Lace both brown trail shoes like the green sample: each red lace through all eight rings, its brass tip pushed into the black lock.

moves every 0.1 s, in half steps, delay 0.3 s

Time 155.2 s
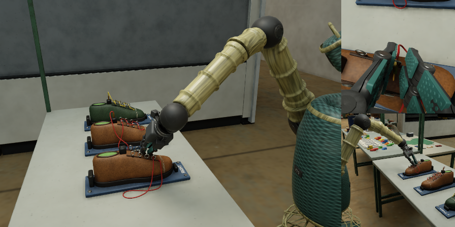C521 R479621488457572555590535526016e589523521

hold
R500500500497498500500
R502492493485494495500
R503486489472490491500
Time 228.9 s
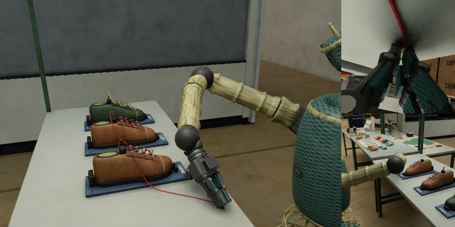C521 R541644440544564437583500556006e540582591

R493458501507500504500
R484436504517504512500
R473428506528506518500
R459426512533508521500e553384455
R443428518535508522500e552396450
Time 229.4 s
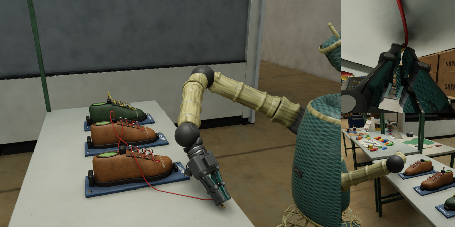C521 R540640440543566438583500556006e542579591

R433434522535508522500e549412447
R426438524535508522500
R422446528535508519500
R416450530534508518500e533450439
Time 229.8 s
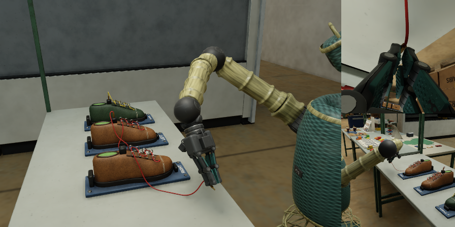C521 R531624443529583453586499552006e552555582

R414456532534508518500e523464437
R412462532534508518500e519474433
R410466533534508518500e516480427
R409472535536508518500e512488422
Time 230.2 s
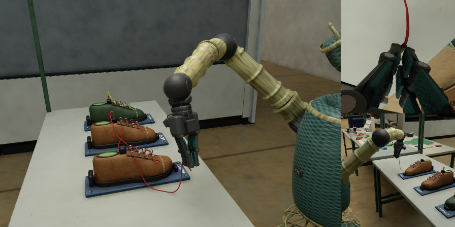C521 R514611449514596474589499546006e561542569

R407478536536508518500e506498420
R407482536536506518500e502506418
R411488537539508518500e496514415
R413496539541508517500e494524412
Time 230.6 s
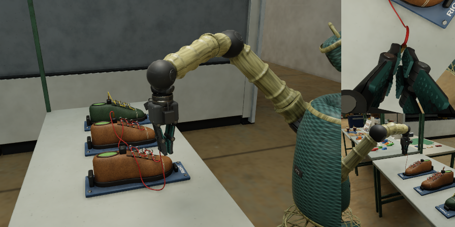C521 R494604456501600499591500541006e564538554

R417510538543508517500e492534408
R426518535545508518500e491540409
R444522528543508517500e493538421
R466526522538508514500
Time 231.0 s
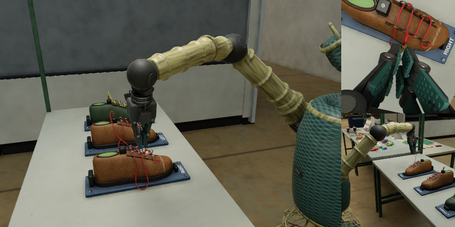C521 R475601465490596526594500535006e563541536

R481524515528506509500
R491518508520502506500
R497510506
hold
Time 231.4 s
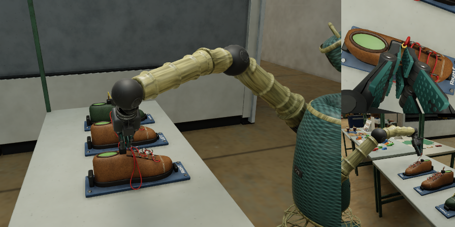C521 R462605471483582555596500529006e561549519

hold
hold
R497508500
R496516501
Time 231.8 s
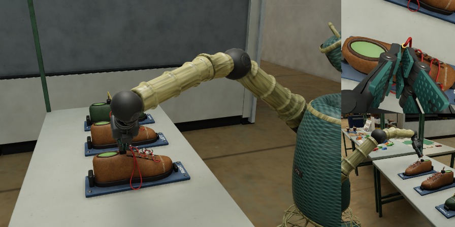C521 R461607472482576562596501528006e561551516

R497516500
R500508500
R500506500
R500508500
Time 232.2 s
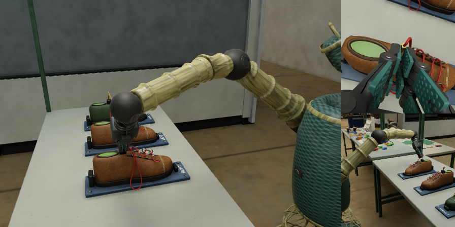C521 R460609472482577562596501528006e561552516

R500512503
R500514503
hold
hold
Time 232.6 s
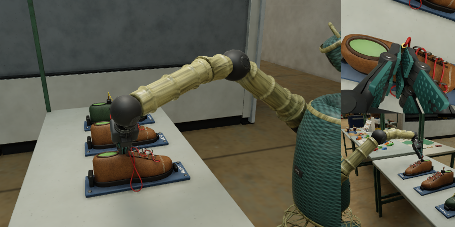C521 R460611472482577562596501528006e561552515

hold
hold
R500504500499502499512
R500502500
hold
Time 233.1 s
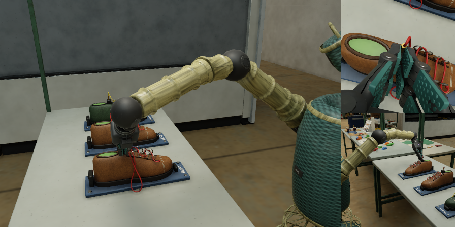C521 R460612473481576562596501528006e561552515

hold
R500498500497500500500
R500494500485500495500e491494531
R500486500469500491500
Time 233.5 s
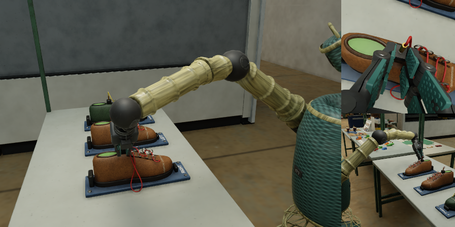C521 R460612473482576562596500527018e560553515

R500480506456500489500
R500478506448500486500
R497476506447498485500e478498601
R497478506447498485500e475508601
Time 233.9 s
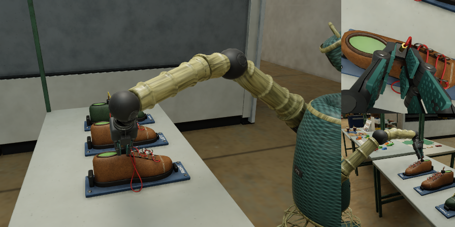C521 R460611473485584553596500527018e559551521

R498482507454500486500e481510587
R500486506465500489500e486510566
R499492501480500494500
hold
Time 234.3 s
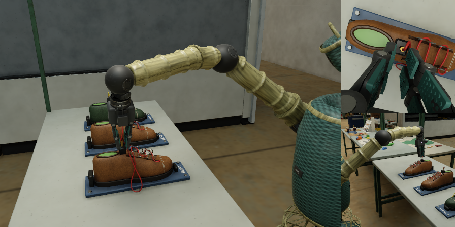C521 R460606473494598517596501528018e555550542

hold
hold
R501496501
R501494499500500500482
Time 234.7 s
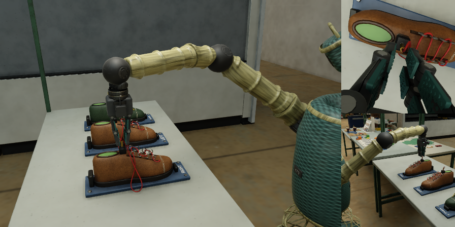C521 R460605474500600501596500528018e553551550

hold
R501498499
hold
R500500500
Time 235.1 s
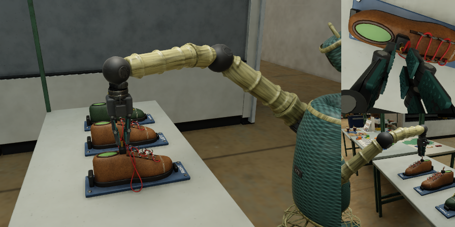C521 R460604474500600501596500528016e553551550

R500508500
R500516500
R500522500
R499528499
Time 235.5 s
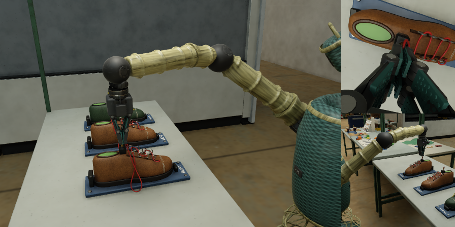C521 R460604474500600501596500528002e553551550

R500530500
R499534501
hold
R496532501
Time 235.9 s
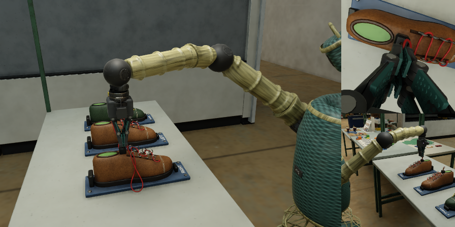C521 R460606474499600501596501528002e553551550

R496532501497500497500
hold
R496530501
R496522501
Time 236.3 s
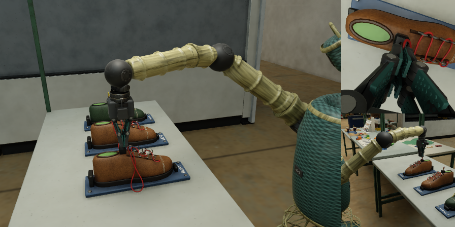C521 R461606474498600501596501528002e553551550

R496512501
R496504501e494508506
R497500500e494506506
R499500499
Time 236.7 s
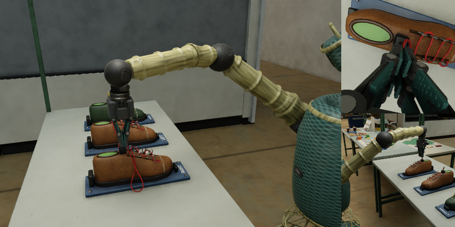C521 R460606474499600501596501527002e553551550

R499498499
hold
R500500500
hold
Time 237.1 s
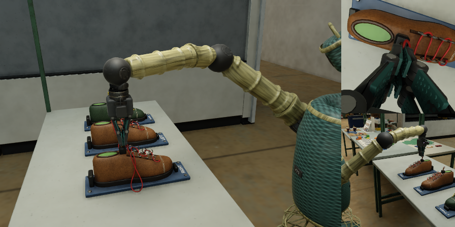C521 R460605474499600500596500527002e553551551

hold
R500498500
R500496500
hold
R501496499
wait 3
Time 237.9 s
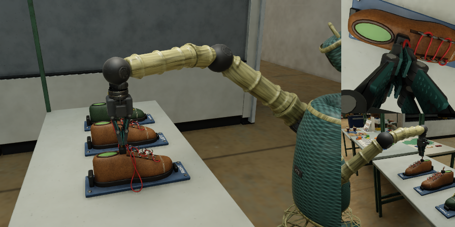C521 R460605474500600500596500528002e553551551

hold
hold
R501494499
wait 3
R500494500501500501524
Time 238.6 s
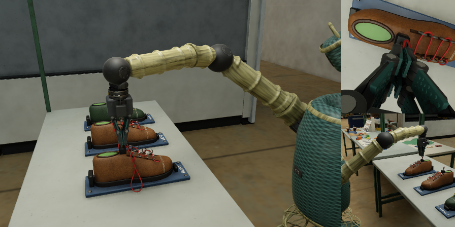C521 R460604474500600500596500528002e553551551

hold
R501498499500500500500
R500502500
hold
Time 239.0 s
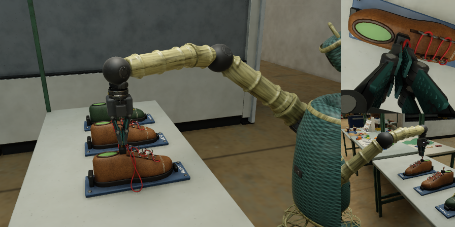C521 R460604474499600500596501528008e553551550

hold
hold
hold
hold
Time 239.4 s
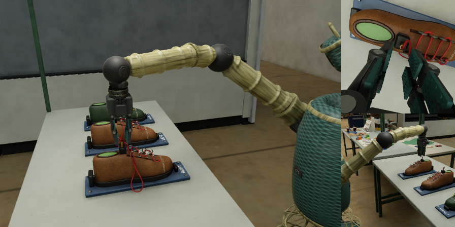C521 R460604474499600500596501528026e553551550

hold
R500502500
R500504500
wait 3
R501478499
R503454500500500500514
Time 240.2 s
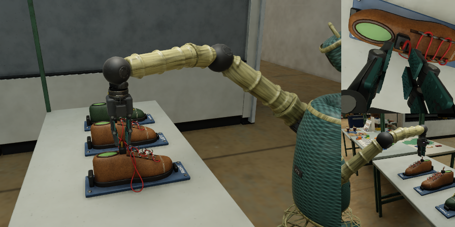C521 R460604474499600500596501528026e553551551

R511438503
R524434508e518476505
R545436512e528464526
R563438517e539450543
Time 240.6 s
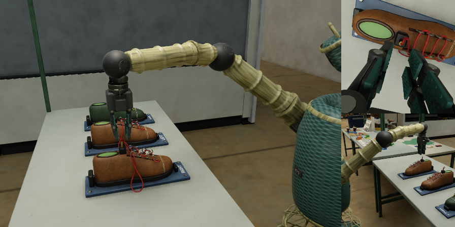C521 R460598474499600500596501527029e554550549

R573448522e545448551
R574462520e544454552
R563476517e536466543
R546484514
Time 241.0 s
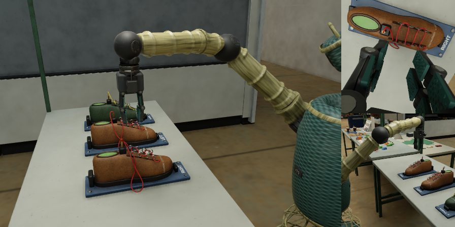C521 R471584477499600500596501528040e560542555

R525492506
R507498502
hold
hold
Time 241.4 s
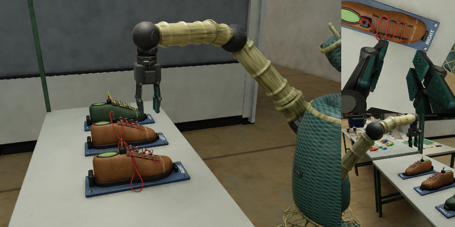C521 R484579481499600500596501528040e569533565

hold
hold
hold
hold
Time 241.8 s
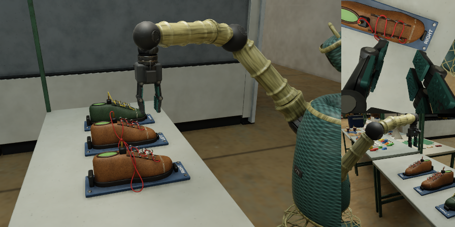C521 R484579481499600500596501527040e569533565

hold
hold
hold
hold
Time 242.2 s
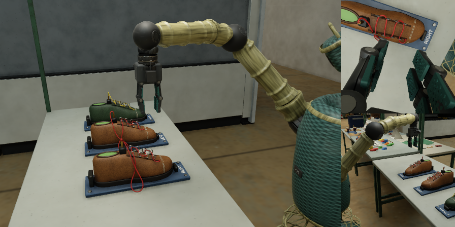C521 R484579481499600500596501528040e569533565

hold
hold
hold
hold
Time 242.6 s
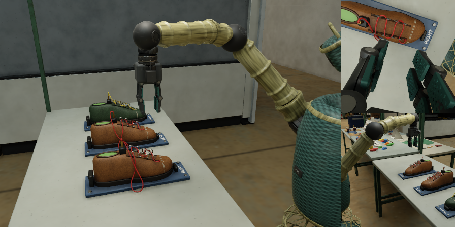C521 R484579481499600500596501528040e569533565

done
